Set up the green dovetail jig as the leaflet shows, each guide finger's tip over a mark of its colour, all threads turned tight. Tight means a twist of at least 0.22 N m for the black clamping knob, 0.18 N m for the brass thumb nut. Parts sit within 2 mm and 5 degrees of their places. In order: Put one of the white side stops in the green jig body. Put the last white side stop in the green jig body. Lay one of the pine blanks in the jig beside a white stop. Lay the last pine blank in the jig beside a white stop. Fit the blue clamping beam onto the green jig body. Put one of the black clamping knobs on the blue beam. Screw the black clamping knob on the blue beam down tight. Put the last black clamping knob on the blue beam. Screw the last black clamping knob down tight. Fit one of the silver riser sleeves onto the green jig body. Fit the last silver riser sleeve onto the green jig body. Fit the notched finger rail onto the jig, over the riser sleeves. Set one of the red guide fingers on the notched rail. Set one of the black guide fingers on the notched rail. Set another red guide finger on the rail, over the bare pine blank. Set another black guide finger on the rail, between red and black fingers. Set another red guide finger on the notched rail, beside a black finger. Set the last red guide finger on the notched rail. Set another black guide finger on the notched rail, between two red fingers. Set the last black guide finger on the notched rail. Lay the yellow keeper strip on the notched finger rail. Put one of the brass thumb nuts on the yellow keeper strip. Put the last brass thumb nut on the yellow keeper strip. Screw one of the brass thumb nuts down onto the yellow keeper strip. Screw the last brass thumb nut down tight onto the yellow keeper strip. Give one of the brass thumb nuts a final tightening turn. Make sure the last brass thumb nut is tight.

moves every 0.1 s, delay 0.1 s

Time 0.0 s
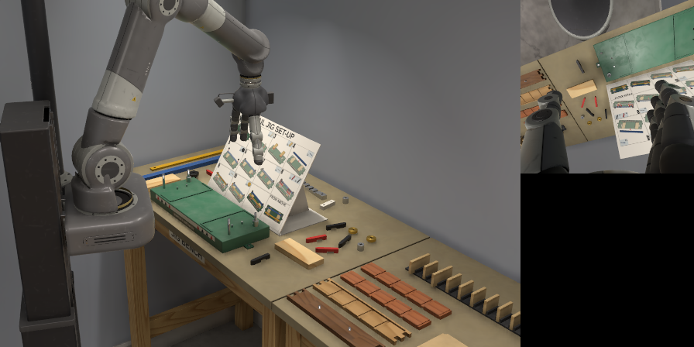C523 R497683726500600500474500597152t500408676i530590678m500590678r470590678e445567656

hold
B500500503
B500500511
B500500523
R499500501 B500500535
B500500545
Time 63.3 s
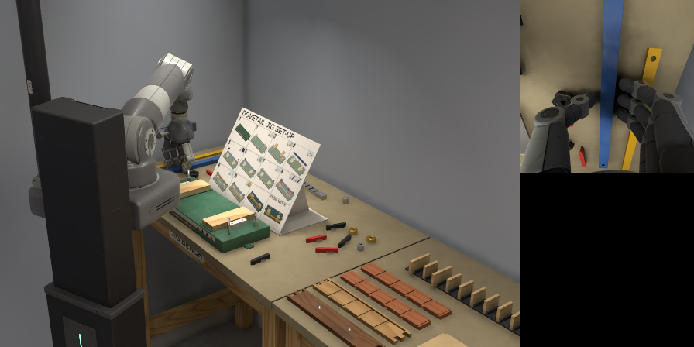C523 R431753853500600500440500580036t500469676i530528678m500529678r470528678e439643764

Rt500510498i500495499m500495499r500495499
Rt500519493i500490497m500490497r500490497
Rt500525490i500486496m500486496r500486496
Rt500497502i500502501m500502501r500501501
Rt500505499i500497500m500498500r500497500
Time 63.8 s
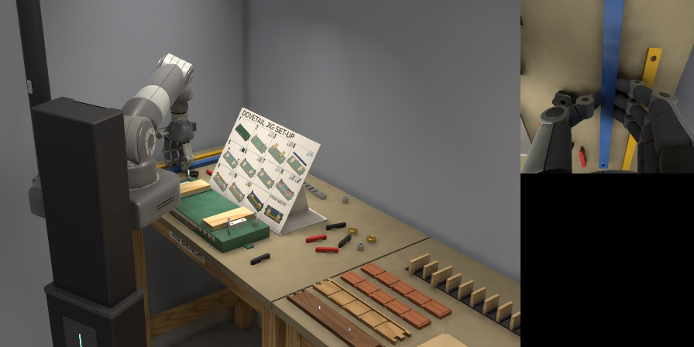C523 R431753853500600500440500580019t500479674i530521677m500521677r470521677e439643764

Rt500515494i500492497m500493498r500492497
Rt500522490i500488496m500489496r500488496
hold
R500498500t500522491i500488496m500489497r500488496
R500495500
R500492500i500487496
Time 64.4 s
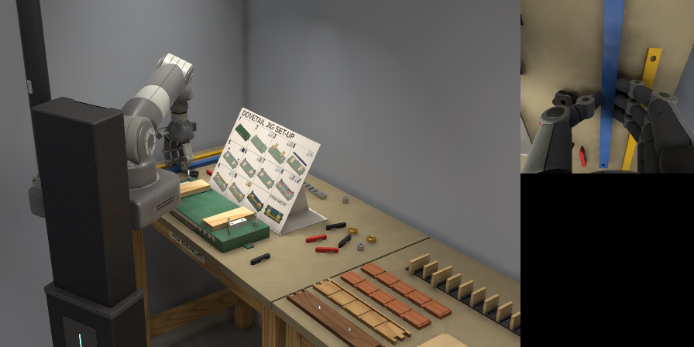C523 R431753853500600500440500580018t500480674i530521677m500521677r470521677e439643764

R500489500m500488496r500487496
R500488500
R500488500
R500491499
R500494499
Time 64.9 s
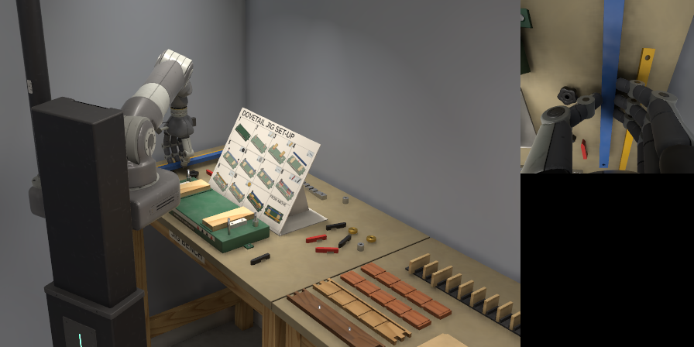C523 R431748853500600500440500580018t500480674i530521678m500521677r470521678e439639763

R500496500
hold
hold
hold
R496489491500502500500e507484495
R492480481500504500500
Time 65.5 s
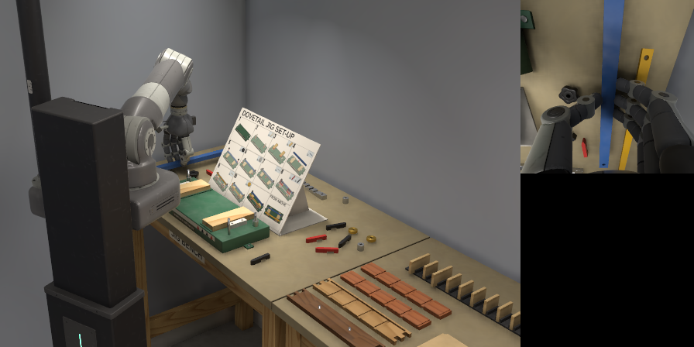C523 R431747853500600500440500580018t500480674i530521678m500521677r470521678e439639763

R487473471500506500500
R483471464500508499500
R480470461500509499500
R480470459500509500500
R480469459500508500500
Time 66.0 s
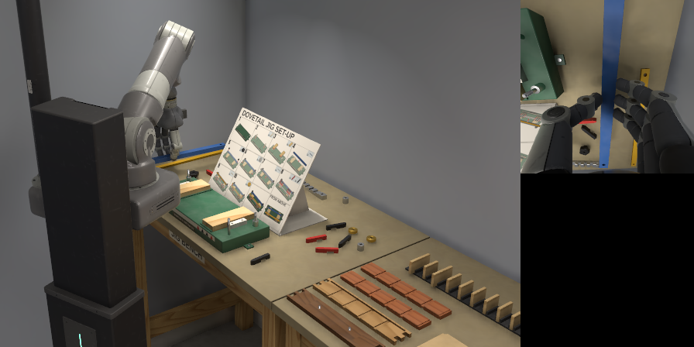C523 R423734837501600501451500587018t500480674i530521678m500521677r470521678e442614754

R481469459499509500500
R485471457499510500500
R492475456499512500500
R508483456499515500500
R524492458499517500500
